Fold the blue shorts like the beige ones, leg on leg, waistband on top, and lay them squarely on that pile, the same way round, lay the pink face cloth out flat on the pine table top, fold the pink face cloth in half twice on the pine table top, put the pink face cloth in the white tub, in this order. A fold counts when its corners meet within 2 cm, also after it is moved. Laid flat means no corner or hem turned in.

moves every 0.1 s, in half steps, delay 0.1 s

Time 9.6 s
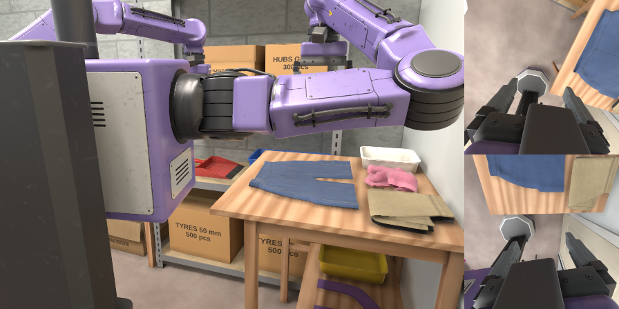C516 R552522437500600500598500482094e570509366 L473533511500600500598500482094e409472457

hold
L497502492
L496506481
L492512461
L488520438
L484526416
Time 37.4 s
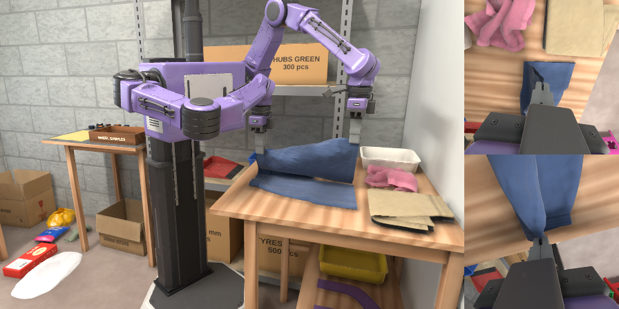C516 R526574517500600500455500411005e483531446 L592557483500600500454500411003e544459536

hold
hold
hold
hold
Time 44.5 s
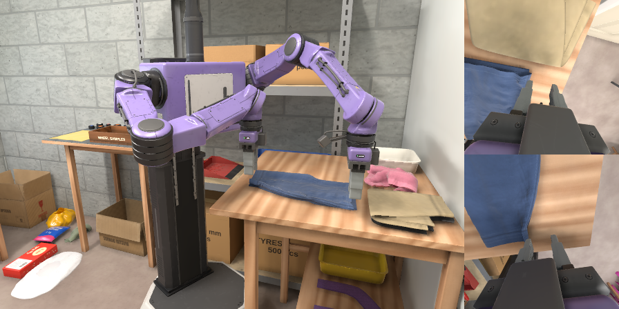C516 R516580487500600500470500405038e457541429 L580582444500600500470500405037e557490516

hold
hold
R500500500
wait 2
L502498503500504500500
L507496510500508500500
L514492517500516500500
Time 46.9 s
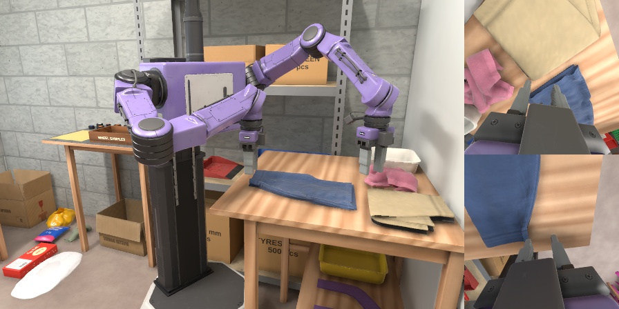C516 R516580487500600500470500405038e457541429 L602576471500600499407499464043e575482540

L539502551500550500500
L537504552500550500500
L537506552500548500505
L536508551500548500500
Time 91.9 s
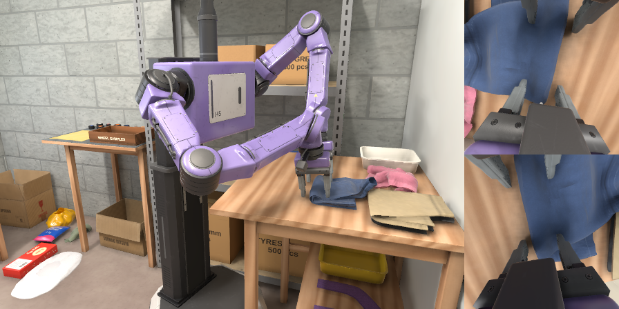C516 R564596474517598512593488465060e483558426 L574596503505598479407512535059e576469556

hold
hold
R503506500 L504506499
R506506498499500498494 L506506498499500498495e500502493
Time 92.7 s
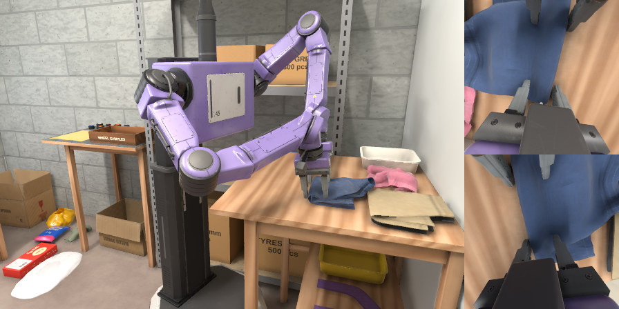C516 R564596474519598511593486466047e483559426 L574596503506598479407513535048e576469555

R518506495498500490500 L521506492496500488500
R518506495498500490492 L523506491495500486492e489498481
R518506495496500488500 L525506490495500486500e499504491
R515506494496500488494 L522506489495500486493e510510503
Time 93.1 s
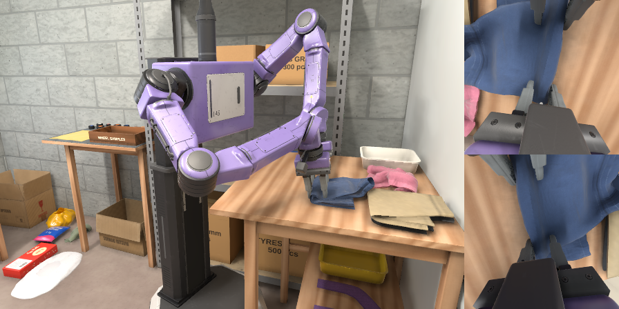C516 R565596474523597510592481466033e482559426 L575596503510597478408518534033e573468552

R514506495 L522506489495500489500e516514508
Le516512508
hold
hold
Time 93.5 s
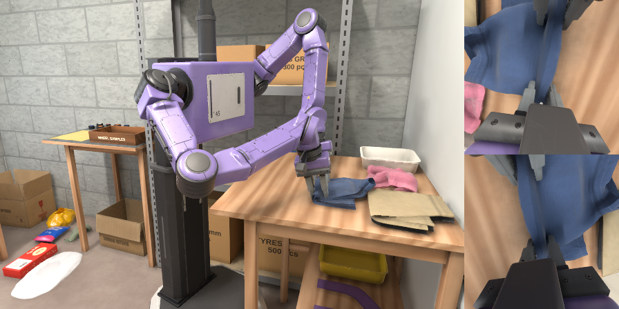C516 R567596473528596508591476466028e481560426 L576596502515596476409523534028e573468552

hold
hold
R508506497499500496494 L514506492498500494494
R509504496497500492490 L514504492496500491490
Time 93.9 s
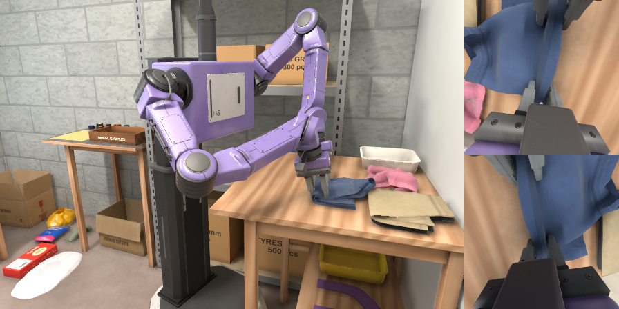C516 R567596473528596508591476466022e481560426 L577596502516596476409523534022e573468552

R511502495496500491492 L514502492495500489493
R511502495497500492500 L513500494
L508500494495500493500
hold
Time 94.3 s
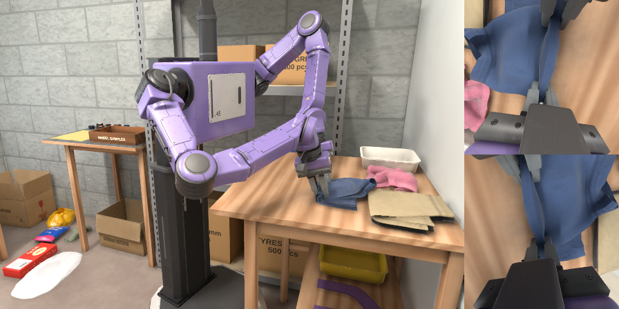C516 R568595473532594507590472467016e480560426 L579596501520595474410528533016e575469554

hold
R502502499500500500492 L502502499500500500492
R502502499500500500492 L502502499500500500492
R502506499500500500494 L503502500500500500495
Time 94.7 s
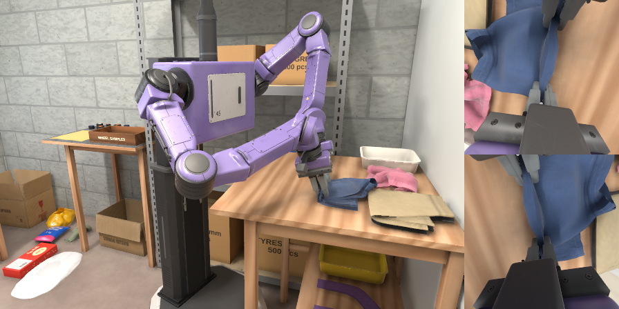C516 R569595472533594507590471467011e480560426 L579595501521594473410529533011e576470555

R502506499500502500494 L503502500500500500495
R502506499500502500495 L501502502500500500495
R500506500500500500495
R500506500501500502495
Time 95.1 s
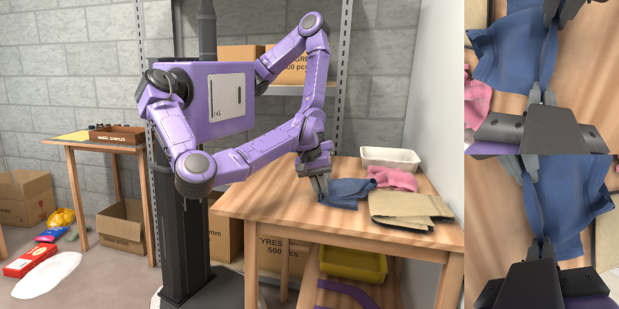C516 R569595472534594506589470467010e480560426 L579595501521594473410530533010e576470555

hold
hold
R502506499
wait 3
R502500499498500501500e500506503 L503498500502500499500
R502492499499500498500 L503490500
R502480499498500497500 L504478499499500496500
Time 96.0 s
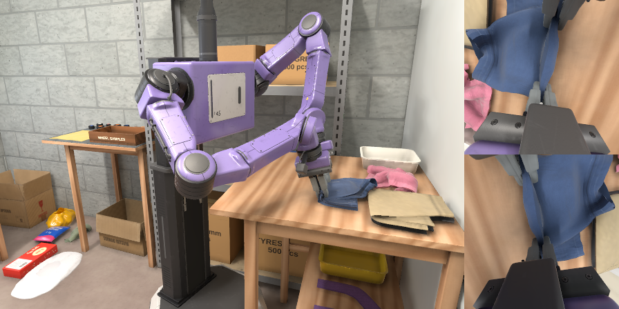C516 R569595472533594507590470467010e480560426 L579595501521594473410530533010e576470555

R502468496497500492500 L503466498498500494500
R504456495496500491500e501488492 L505456497496500491500
R505450494496500491500e504486492 L507448495498500490500
R509446491496500491500e507484493 L510446493498500490500
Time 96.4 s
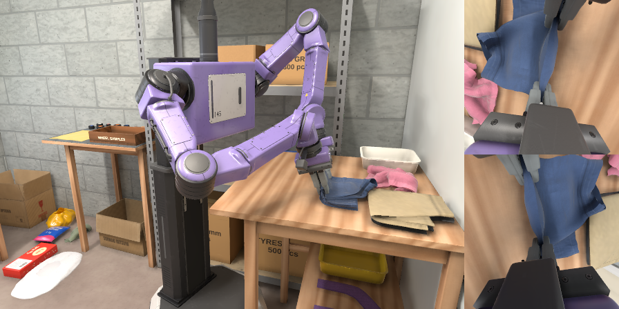C516 R569591472536593506589467467009e480560425 L580591500524593472411532533010e573467556

R512446486496500491500e509482491 L514446488498500490500
R516448484497500492500e510482493 L517450486497500492500
R517454483497500492500 L518454485497500492500
R517464486 L515464487
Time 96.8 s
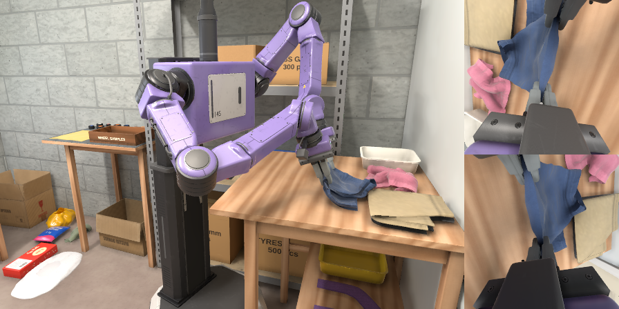C516 R571583471541591504587462468008e481557424 L581583499529591471413538532010e567461558

R514474488497500495500 L513474491498500494500
L508484494
R505490497499500498500 L505492497499500498500
R502496499
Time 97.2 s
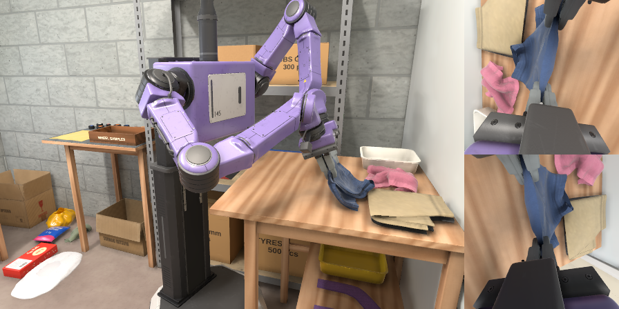C516 R573578469543590503586460468008e483555423 L584578497531590470414541532010e564458559

hold
hold
R502494499 L502492499
R504486495499500498500 L505486497499500498500
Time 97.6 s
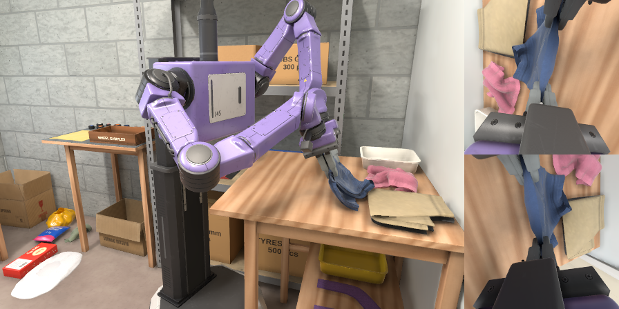C516 R573578469543590503586460468008e483555423 L584578497531590470414541532010e563458559

R509472491 L510474493
R515462487499500496500e513488498 L515462490499500496500
R522450482498500494500e516484498 L521450485498500494500
R527444479497500492500e519480499 L527442479497500492500
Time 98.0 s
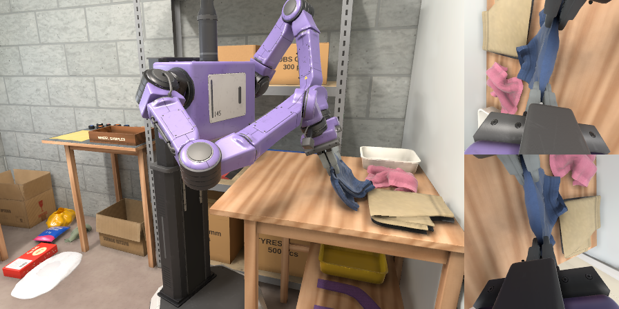C516 R575574468544590502585459468008e484553423 L585575496532590469415542531010e561456560

R530440474497500492500e519474496 L530440474497500492500
R531440471497500492500e519472496 L534440471497500492500
R533440467497500492500e519472496 L534440469497500492500
R533442464497500492500e518474497 L536442467497500492500
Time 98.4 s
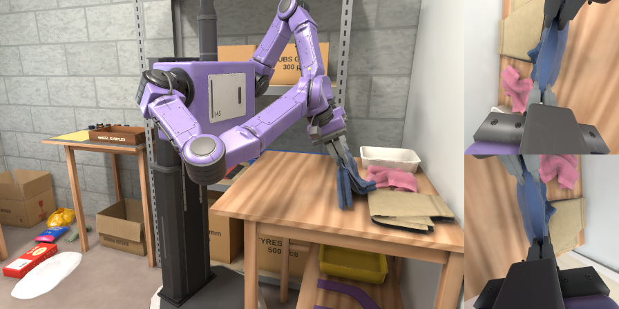C516 R579566464548588501584455469008e487550422 L589566492536588468416545531010e558454563

R534442461496500491500e518474497 L535442463497500492500
R536442457496502491500e516474498 L536442460496500491500
R538446453496502491500 L538444456498500490500
R540450452496500491500e511466492 L541450454498500490500
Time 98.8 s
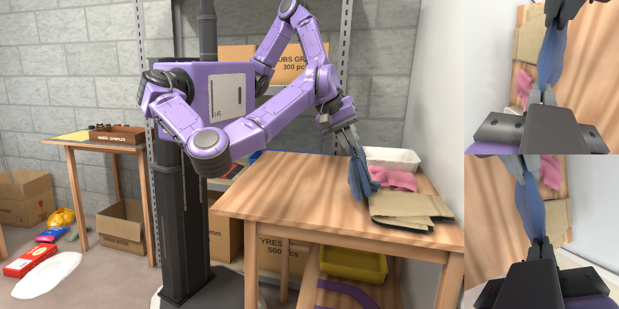C516 R585556458552585500581450470008e490545422 L596556486540585466419550530010e560454566

R540458450496500491500e505462487 L541458451496500491500
R542466448495500489500 L543468450496500491500
R544474447496500488500 L545474449495500489500
R545480446495500486500 L546478448495500486500
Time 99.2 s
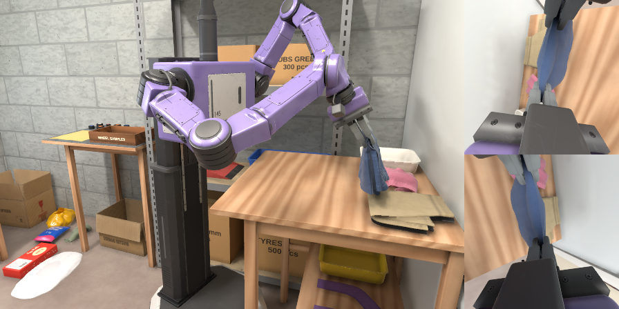C516 R591550451555583498579447471008e492540421 L601550480543583465421554529010e561455565

R547482445495500486500e501476492 L548482447495500486500
R547484442495502486500 L550484445495500486500
R547488445495502489500 L546488448496500488500
R541492451495500489500 L543492453495500489500e508518463
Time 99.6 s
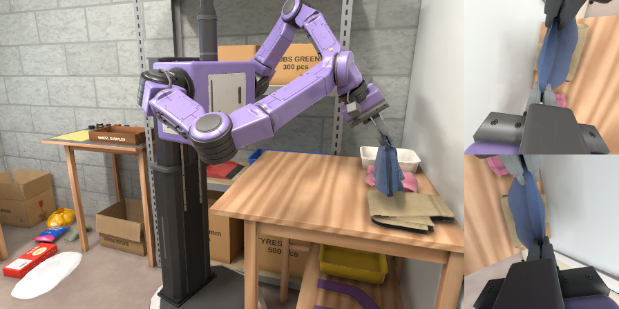C516 R598547443561579497576441472008e492537420 L609547471549579464424559528010e561456558

R534496461496500491500 L533494464496500491500e508516470
R524496471 L525496473
R515498482
L507500493
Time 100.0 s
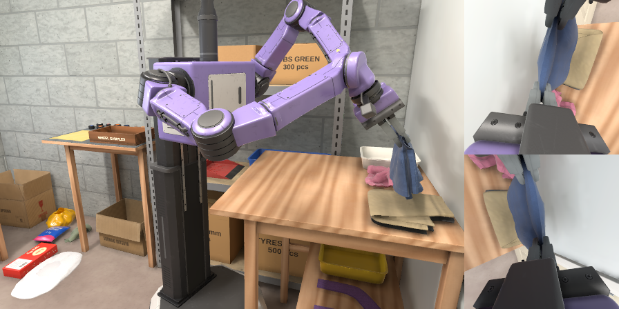C516 R604546436564576495573437473008e493535420 L615546465552576462427563527010e563459553

hold
hold
hold
hold
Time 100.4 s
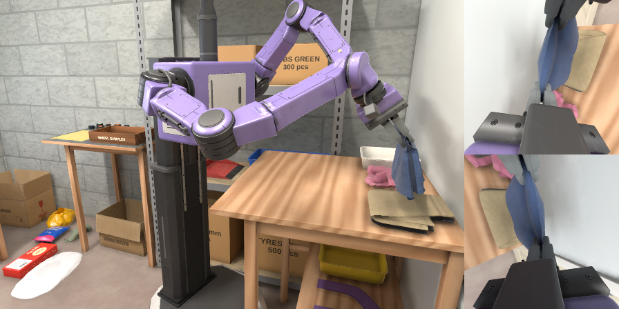C516 R605546435565576495572436473008e493535420 L616546464553576462428564527010e563460552

hold
hold
hold
hold
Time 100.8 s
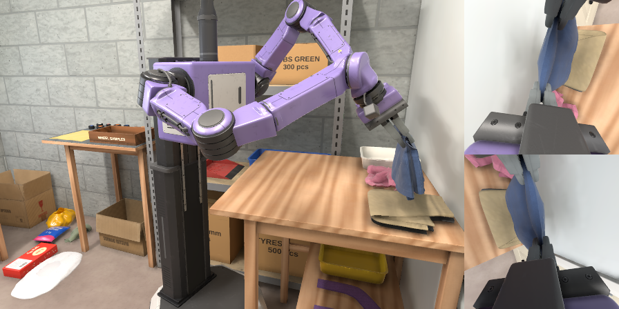C516 R605546435565576495572436473008e493535420 L616546464553576462428564527010e563460552

hold
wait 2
R503498498499500498500 L504498499499500498500
R509498496 L509498499
R517498493 L518498495499500496500
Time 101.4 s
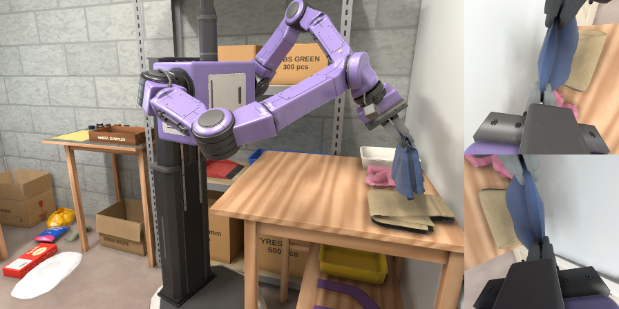C516 R605546435565576495572436473008e493535420 L616546464553576462428564526010e563460552

R525500490498500497500 L526500492
R532500487e518498515 L534500489499500496500
R540500484498500494500e523500518 L541500486498500494500
R543500482497500492500e524500520 L545500483497500492500
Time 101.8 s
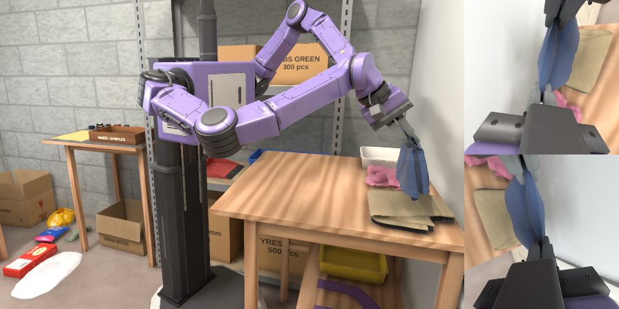C516 R608546434566575494571435474008e495535422 L619546463554575461429565526010e564461551

R546502482497500492500e525498522 L547500484497500492500
R546502482497500492500 L547502484497500492500
R543504482497500492500 L546502485497500492500
R542504483497500492500 L544504486497500492500
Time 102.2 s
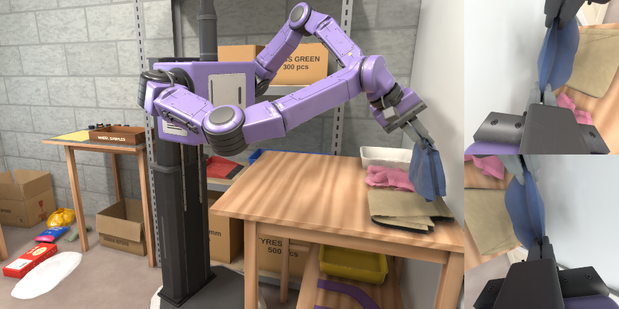C516 R616546432569572494569432475008e499534425 L626546460557572460431568525010e566464549

R540504484497502492500 L541504486497500492500
R538506485497502492500 L540508487497500492500
R537510483497502492500 L540510487
R536520485497500492500 L538520485498500494500
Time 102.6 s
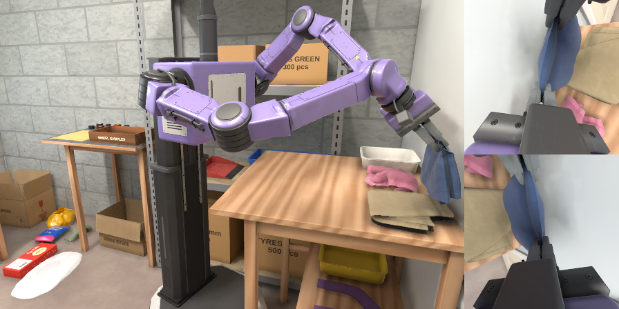C516 R622547429571570492566429475008e503533428 L632547458560569459434571524010e568467546

R536528485e519506523 L537528486498500494500e515530477
R530536486497500495500 L532538490498500494500
R523542491497500495500 L523540494
R509544496 L510544498498500497500
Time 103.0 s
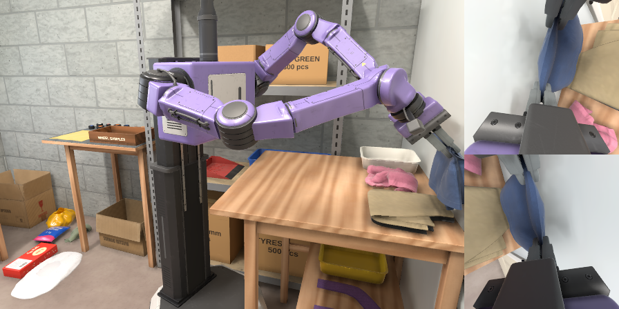C516 R628551427574567492564427476008e506533432 L639551455562567459436573524010e570472541

R499546498 L501544502
R490546502 L492546503
R485546503e483530493 L485546506
R482546505e480534492 L481546508
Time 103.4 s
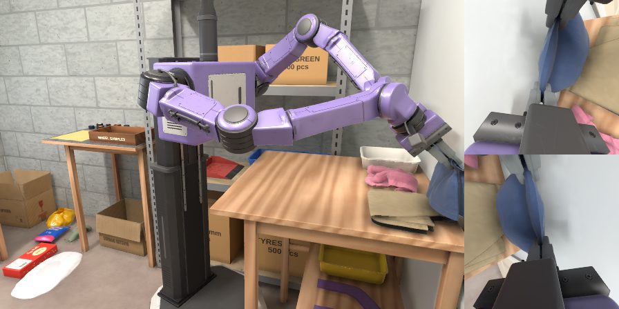C516 R629557427574566491563426477008e505535432 L639557455562566458437574523010e570474538

R480544507 L480544509
R477540509 L478540511
R475536510 L477536509
R475530510 L475532510
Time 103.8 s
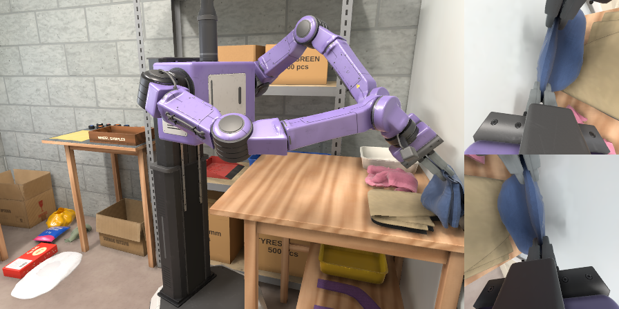C516 R626564428575566491563426477008e502540430 L637564456562566458437574523010e569475535

R479526508 L477526509
R482520505 L481518508
R486514505 L487514506
hold
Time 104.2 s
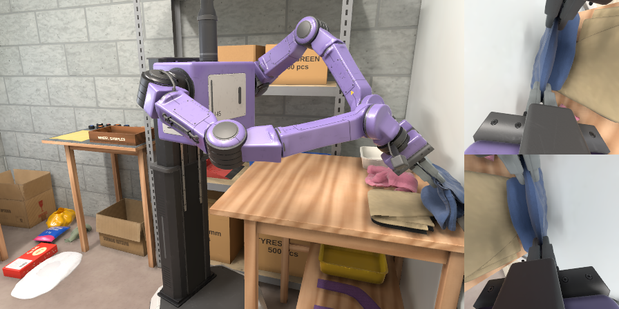C516 R623569429575566491563426477008e498543428 L633569457562566458437574523010e569476535

hold
hold
L498500501
hold
hold
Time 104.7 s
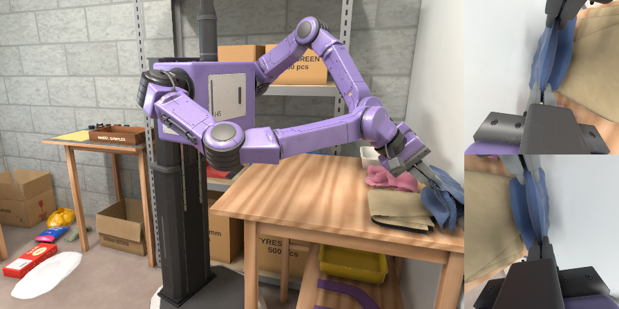C516 R622570429575566491563426477008e497544428 L632570458562566458437574523010e570476535

R494498502 L495498503
R488498504 L489498505
R479498508e481514491 L481498508
R470498509 L473498510
R465498513 L465498513
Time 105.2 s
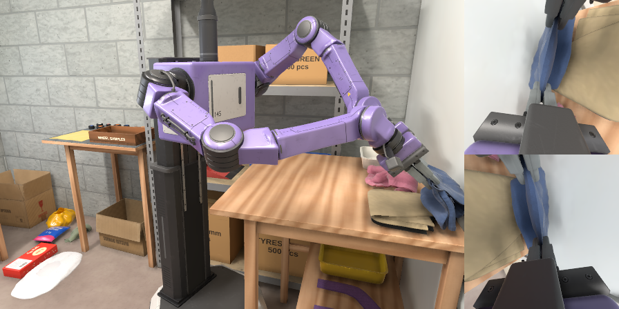C516 R620570430574566491563426477008e496545427 L631570458562566458437574523010e569475536

R460498513 L460498516
R460500516 L458500517
R459502514e467516484 L458504517
R459508514 L460508516
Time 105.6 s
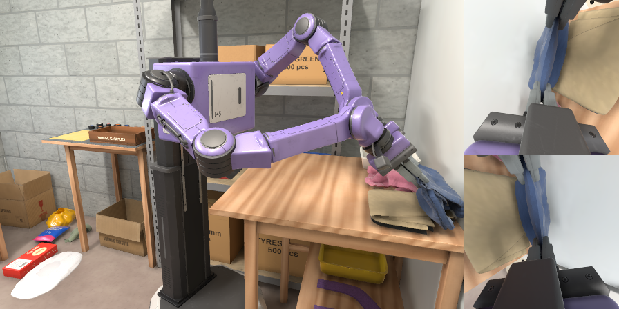C516 R614570432575566491563426477008e492547424 L625569460562566458437574523010e568473537

R460514513 L462514515
R463518514 L464520515
R468522513 L466522514
R473520510 L474520511
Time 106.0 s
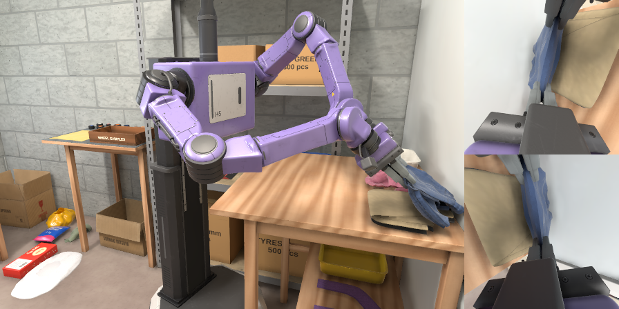C516 R608571434575566491563426477008e487550422 L619571463562566458437574523010e568472538

R480516507 L480516509
R488510504
hold
hold
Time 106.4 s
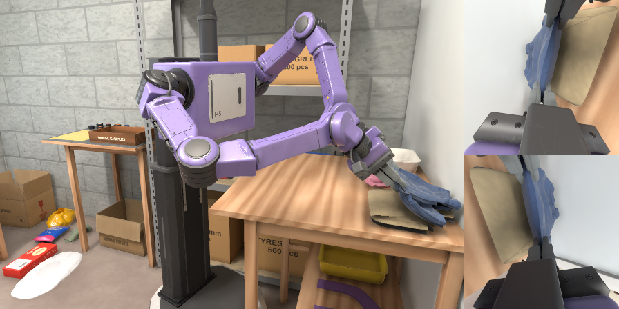C516 R605574435575566491563426477008e483551421 L615574464562566458437574523010e568472538

hold
R497502500 L498502501
R494506502 L494506502
R490512502e488514504 L491512504500500497500
R486518505499500498500e484516502 L486518505
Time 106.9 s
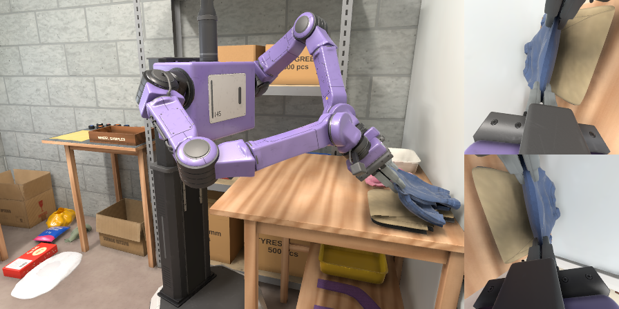C516 R604574436575566491563426477008e483551421 L615575464562566458437574523010e568472538

R482524505e480518502 L483522507
R480528507 L481526508499500498500
R482530505500500497500 L481530508499500498500
R483532507 L483532507
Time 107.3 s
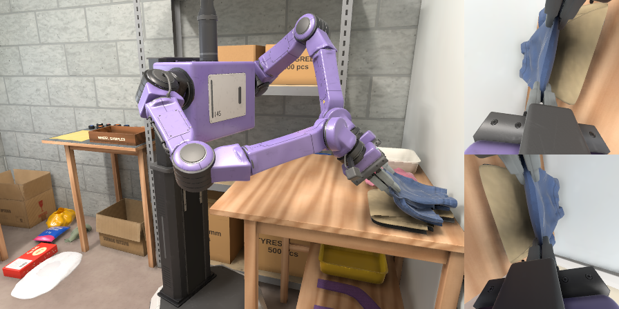C516 R602578437575566491563425477008e480554421 L612578465563565458438575523010e569474537

R486532505498500497500 L486534505499500498500
R486534505498500497500 L487534506499500498500
R488534504 L489534505498500497500
R491530504 L491532504
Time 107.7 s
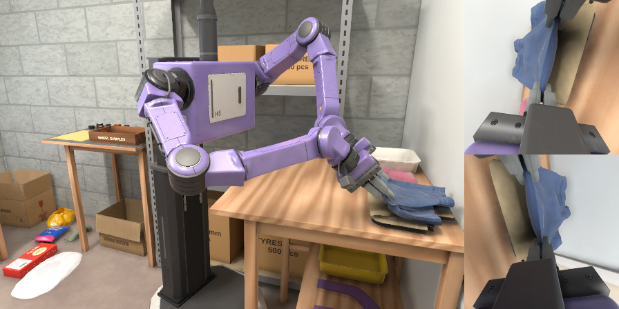C516 R599583437576564491561424477007e477556421 L610583466564564458438576522010e571477535

R492526503 L493526505
R496520501499500498500e492514506 L497518502
L498510501
hold
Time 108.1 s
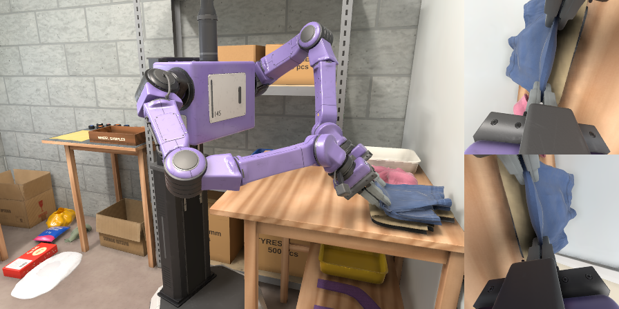C516 R598587438576564491561424478008e475557421 L609587466564563457439576522010e572481534

R500502500
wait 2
R498502501 L500502503
R497502502 L498502504
R493504505 L495504506
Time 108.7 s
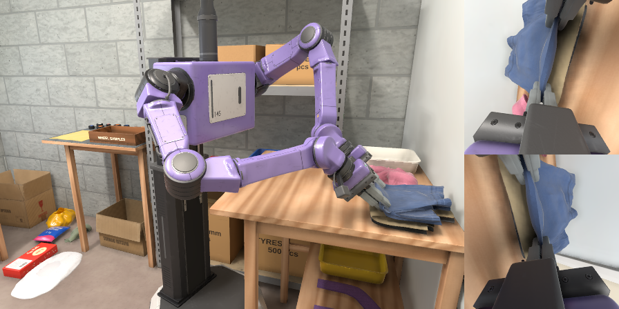C516 R598588438577563490560423478008e475558422 L609588466564563457439576522010e572481533

R493502505 L495502506
R497500502 L498500504502500499500
R502494499500500500510 L501494502502500499510
R506492498 L506492498502500499508
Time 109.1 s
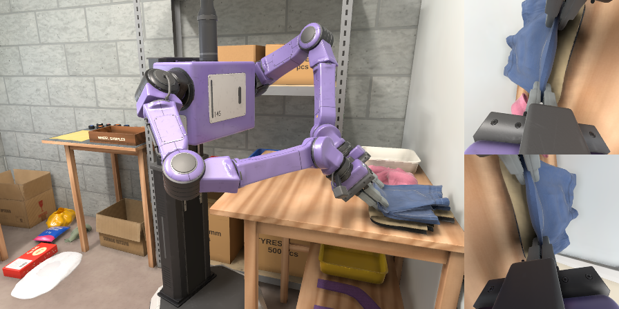C516 R597588439577563490560423478008e474559421 L608588467564563457439576522010e572481534

R508490497500500500513 L508490497500500500518
R509488499 L508488497
R509490499500500500509 L508488497500500500527
R506492498 L506490498
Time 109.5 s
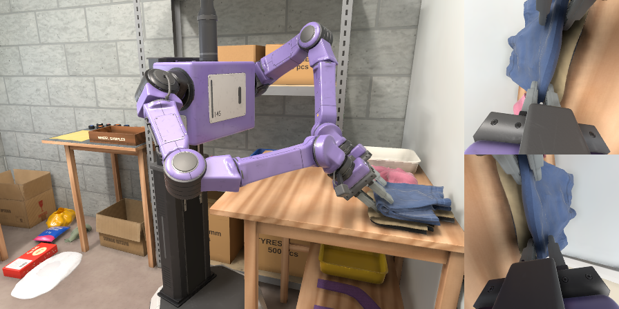C516 R598587438577563490560423478036e476558421 L609587467565563457440577522037e572480534

R502496499
R496496501 L496498501
R486496505 L488498504
R480496509 L479498508
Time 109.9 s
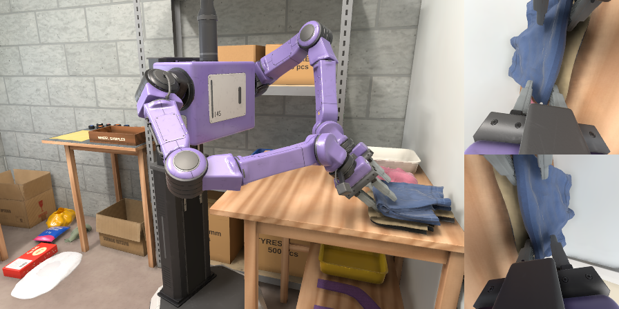C516 R599586438577563490560423478036e475557421 L609586467565563458440577523037e572479534

R472496512 L472496512
R466496511e475508496 L466496514
R460494513 L462494515
R458490517 L457490516
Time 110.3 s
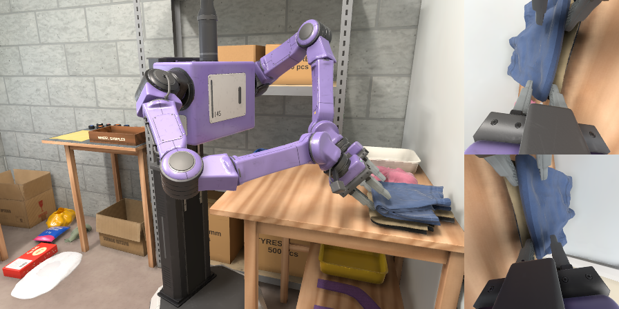C516 R595585439577563490560423478036e473558420 L606585468565563457440577523037e571478534

R455484517 L454484518
R454476518 L454476518
R455470517 L455468517
R460462516e476494490 L459462514
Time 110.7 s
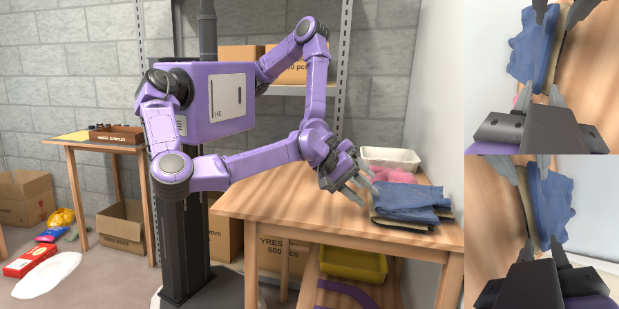C516 R588583442577563490560423478036e468558419 L599583471565563457440577522037e568475535

R466460514 L465460513
R474462511 L474462511
R481468508 L481468508
R490478502
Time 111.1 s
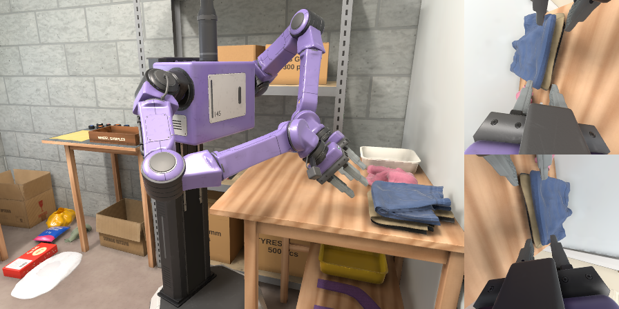C516 R583578444577563490560423478036e464557417 L593577473565563457440577523037e565470537

hold
hold
hold
R500500500
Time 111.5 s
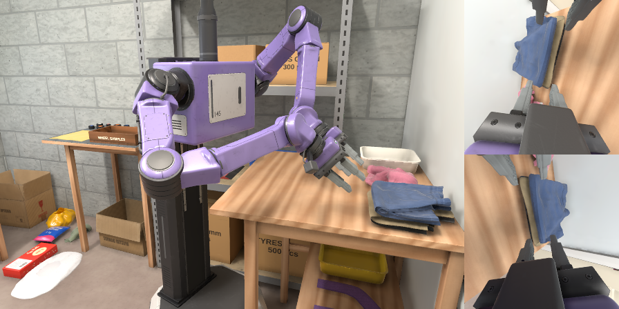C516 R581575444577563490560423478036e464556416 L592575473565563458440577523037e563468538

hold
B500500501
B500500510
B500500527
R502500503 B500500546
L502500503 B500500559
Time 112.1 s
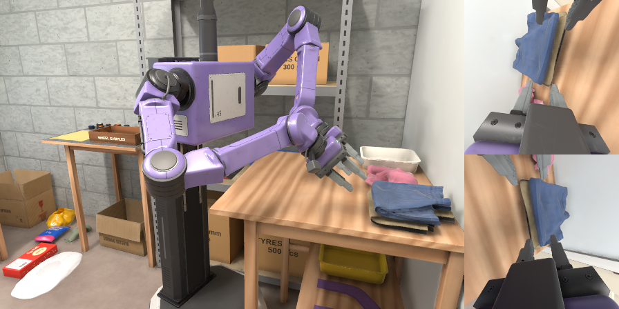C516 R584575447577563493561423480036e467556416 L594575476566563460439577521037e563468541

L503500505 B500500565
B499500564
L498498501 B499500555
B499500541
